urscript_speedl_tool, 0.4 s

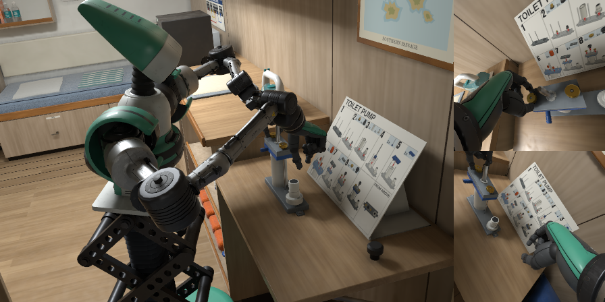R 148 507 981, 0 100 -1, 72 1 70, 10, tips 15 29 124, 15 65 125, 7 43 74, -10 40 66, -22 39 59. L 98 562 1308, 0 100 -1, -83 0 -56, 7, tips 7 -32 124, 23 -63 125, 7 -45 69, -10 -41 62, -21 -41 56. Base. Camera 1550, -4 42 91, 100 10 0

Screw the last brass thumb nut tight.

speedl(in_tool([0.000, 0.000, 0.000, 0.00, 0.00, 0.00]), a=5) # right
rq_move(229) # right
set_thumb([0.000, 0.000, 0.000]) # right
set_index([0.000, 0.000, 0.000]) # right
set_middle([0.000, 0.000, 0.000]) # right
set_ring([0.000, 0.000, 0.000]) # right
set_little([0.000, 0.000, 0.000]) # right
speedl(in_tool([0.000, 0.000, 0.000, 0.00, 0.00, 0.00]), a=5) # left
rq_move(250) # left
set_thumb([-0.020, 0.024, 0.006]) # left
set_index([0.020, -0.023, 0.009]) # left
set_middle([0.000, 0.000, 0.000]) # left
set_ring([0.000, 0.000, 0.000]) # left
set_little([0.000, 0.000, 0.000]) # left
set_base([0.000, 0.000, 0.000])
